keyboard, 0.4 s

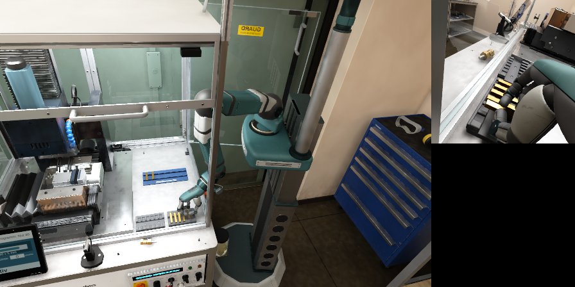R -54 977 734, -7 90 -44, -96 -17 -20, 0, tips 17 35 106, 19 54 108, 6 45 63. Base. Camera 1958, 4 62 79, 100 -7 0

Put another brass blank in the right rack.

> a1 f8 s2
